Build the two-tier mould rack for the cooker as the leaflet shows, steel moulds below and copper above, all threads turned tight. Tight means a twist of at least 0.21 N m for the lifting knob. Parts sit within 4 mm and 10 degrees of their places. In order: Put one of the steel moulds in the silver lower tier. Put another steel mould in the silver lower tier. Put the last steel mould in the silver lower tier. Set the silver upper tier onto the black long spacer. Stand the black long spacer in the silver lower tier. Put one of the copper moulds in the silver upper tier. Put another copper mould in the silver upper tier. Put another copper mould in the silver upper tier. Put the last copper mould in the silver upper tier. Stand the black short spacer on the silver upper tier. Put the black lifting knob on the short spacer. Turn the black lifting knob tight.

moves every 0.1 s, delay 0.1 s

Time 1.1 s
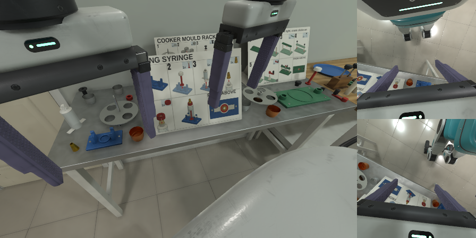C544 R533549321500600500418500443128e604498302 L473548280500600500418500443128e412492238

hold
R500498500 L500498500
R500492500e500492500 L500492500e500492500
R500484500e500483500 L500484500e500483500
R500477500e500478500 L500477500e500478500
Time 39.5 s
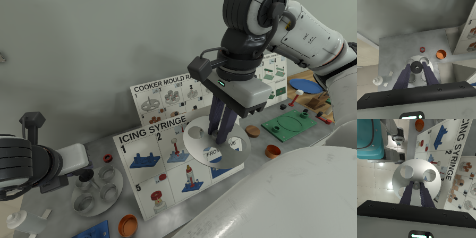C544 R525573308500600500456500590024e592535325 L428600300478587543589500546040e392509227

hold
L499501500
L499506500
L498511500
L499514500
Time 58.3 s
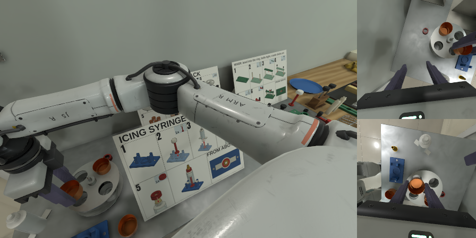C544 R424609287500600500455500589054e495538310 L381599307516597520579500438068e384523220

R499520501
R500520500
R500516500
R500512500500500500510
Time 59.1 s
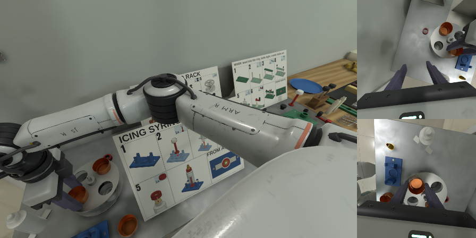C544 R423619287500600500455500589054e495543309 L381599307516597521579500438068e384523221

hold
hold
hold
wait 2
R502486500
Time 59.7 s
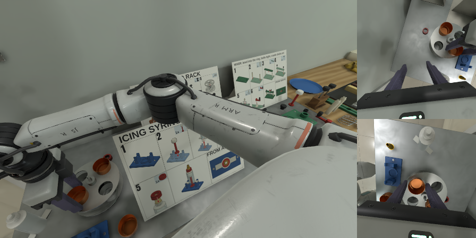C544 R423619287500600500455500589063e495543309 L381599307516597520579500438068e384523220

R506471499 L502500499
R518462496 L513501494
R530461493 L526503489
R540463492 L538505484499502501500
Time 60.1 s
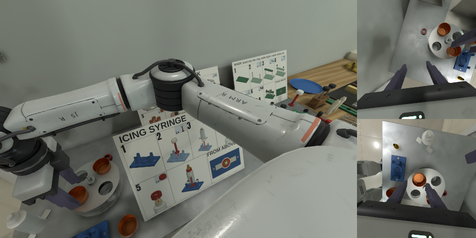C544 R429607286499600500455500589063e498538313 L385600306516597520579500439068e384522219

R545467492500500499505 L546506480497503502500
R547470492 L549506478497504503500
R549473494 L550506478496505503500e503488500
R551476498 L550507478496505502500e505487504
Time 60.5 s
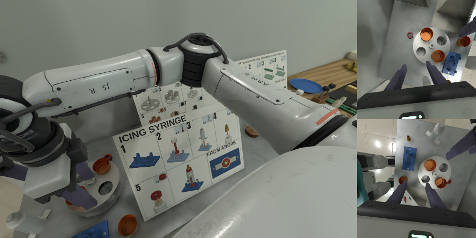C544 R448593282499600501455499589063e510530322 L405602297513598517576501435068e383519214

R552479502 L550507478496505502500e507488509
R553483508 L550507478496505503500e509489513
R554486513 L549507478496505503500e511490517
R553489518 L549508478496505503500e513491521
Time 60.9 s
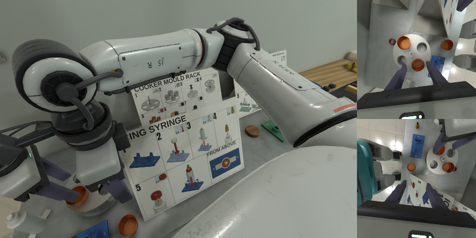C544 R470584285499600501455499589068e527525330 L427606288509599510571501429068e386513218

R551492522 L549509478496505503500e517491525
R550494526500500498500 L549512478497505503500e521492529
R550495528501500498500 L547516479497504503500
R549496529 L544522481497504503500
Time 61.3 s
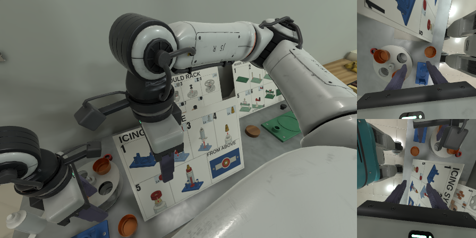C544 R492581295499600501455499589068e551525335 L448610278504600505565501424068e393509229

R549497530501500498500e562504489 L539527483497505502500
R549497530502500498500 L526527488497504502500
R549497528 L512524493498503501500
R549498527501500498500 L504514498
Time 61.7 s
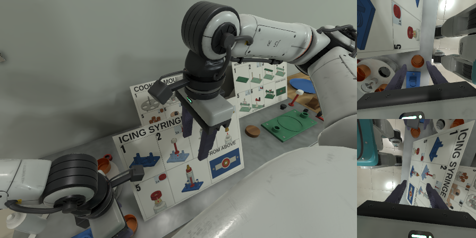C544 R513579307500600503455497589068e579528330 L462621272500600500561500421068e404512244

R550498527501501498500 L501505500500500500500
R551499526502501499500
R551500525502500499500
R551501524502500498500
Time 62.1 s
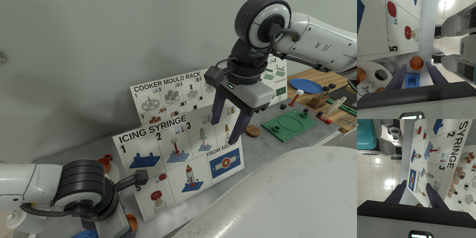C544 R535579319501600505455496589068e604533316 L462624271500600500560500420068e406515246

R551502525
R550505527502500498500
R548508529e522507465
R543513533502500499500e514506475
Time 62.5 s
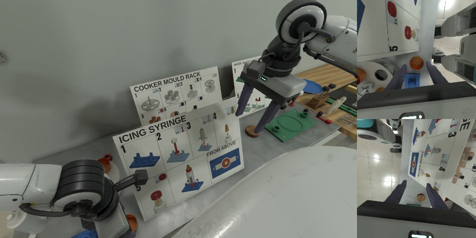C544 R557580330502600507455495589068e619536298 L462624271500600500560500420068e406514246

R536518539502501499500e507504486 Le500501500
R526522544502501498500
R516526547
R509529549503500499500 L500500500
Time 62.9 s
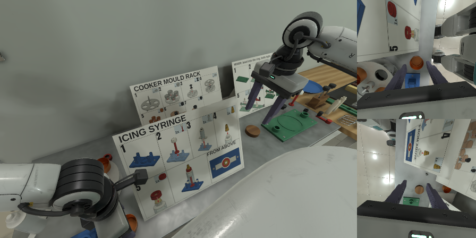C544 R571588347503600508456494590068e623537291 L462623271500600500560500420068e405514246

R505530550503500499500
R503531549
R501531549502500499500
R500531549
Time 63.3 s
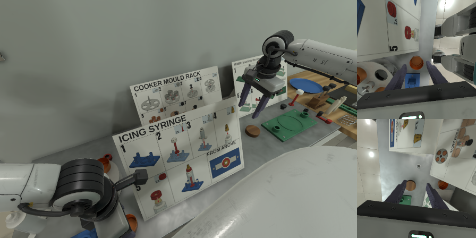C544 R573601367504599509456494590068e618536300 L462623271500600500560500420068e405514246

R498531548
R495529547e473503532
R493526545
R490521541
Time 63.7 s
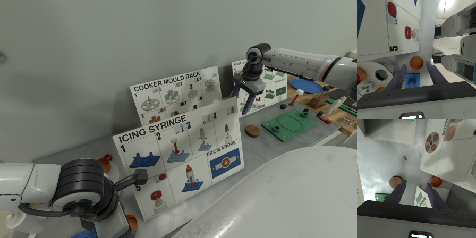C544 R573614387504599510456493589068e607538313 L462624271500600500560500420068e405515245

R489518534
R486514531
R485512530
R485510528
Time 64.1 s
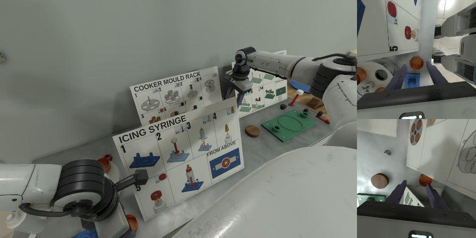C544 R568621402504599510456493589068e593541324 L462624271500600500560500420068e405515246

R487508523
R492505513
R496502505
hold
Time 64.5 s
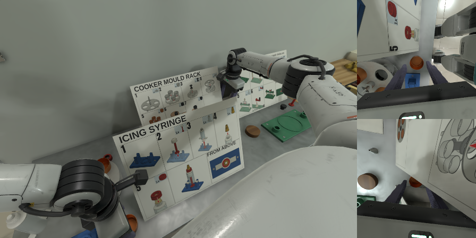C544 R564623409505599510456493589068e580544330 L462624271500600500560500420068e406515246

hold
R500511500 L500512500
R500522500 L500523500
R499525500 L500525500e506514509
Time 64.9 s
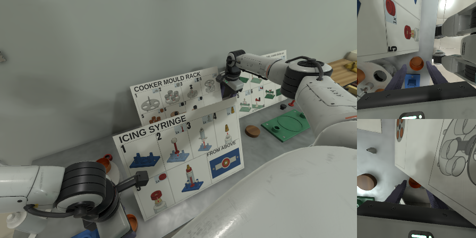C544 R564627410505599511456492589068e579545331 L462627271500600500560500420068e406516246

R499521500 L500521500
R500512500 L500512500
hold
hold
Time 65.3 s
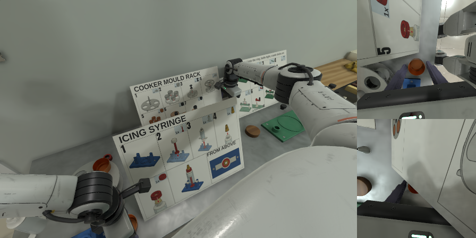C544 R564634410505599511456492589068e576549331 L463634271500600500560500420068e407521249

R500500500500500500477 L500500500500500500477
hold
hold
hold
hold
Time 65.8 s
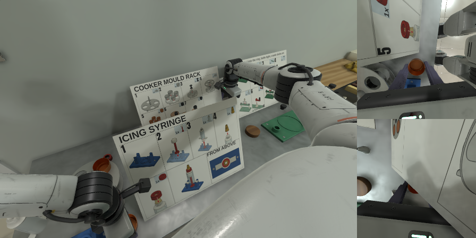C544 R564634410505599511456492589054e576549331 L462634271500600500560500420054e407521249

hold
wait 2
R502489496 L499487500
R505477490 L497474501
R510473482 L488465506500502500500
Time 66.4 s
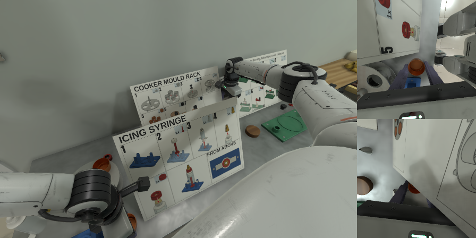C544 R565631408505599511456492589054e578548330 L462631271500600500560500420054e407520248

R512476475 L479462512500503500500
R514477469 L471464517500503500500
R516476464 L467468520500503500500
R516474459 L464471521499504500500
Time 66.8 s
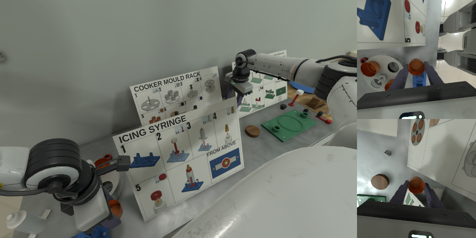C544 R570620397505599512456492589054e595541323 L452615277500600501557500418054e400511239

R515473456 L464473523500504501500e491492484
R512472454 L463476525500504501500e494494488
R509472454 L462479527500504501500
R505472453498501500500 L462484529500503500500
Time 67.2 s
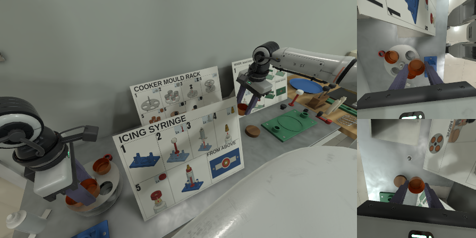C544 R576608378505599512456491589054e611537308 L436604288500600500552500415054e395508232

R502472452 L462491530500503500500
R498473452497502500500 L463502530500504501500
R494474452497502500500e512502480 L466512528501504501500
R488475453497502499500e509503485 L477519519501503501500
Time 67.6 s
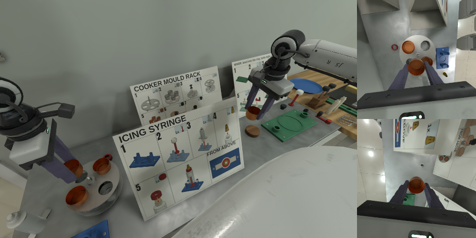C544 R576596357505599511458493590054e621536295 L420601300501600499547499412054e394513233

R482477454e504502490 L489520509
R475479456497501499500e500501500 L497513503501501501500
R469483458497502500500e495501511
R462487463497502500500 L500501500
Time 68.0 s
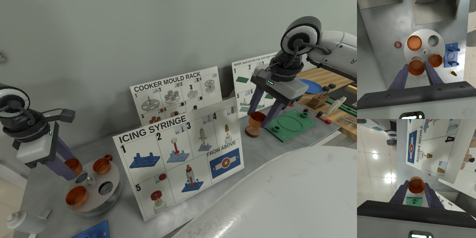C544 R567587338507599509460495591054e623537290 L415608304500600500545500411054e394518236

R457491467497502500500
R453493471
R450495473497501500500
R449497475497501500500
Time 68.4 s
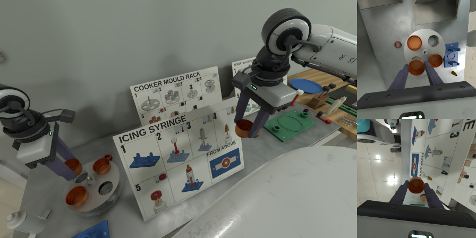C544 R549583324508599507462497592054e616536302 L415608304500600500545500411054e394518235

R451499478498502500500
R460500482e461493533
R471500487498501501500e470493521
R484499493
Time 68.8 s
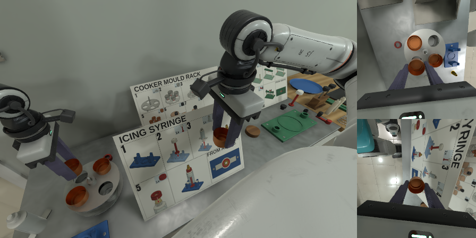C544 R531582315509599504464499593054e599533320 L416608304500600500545500411054e395518235

hold
R499500500
hold
L500501500
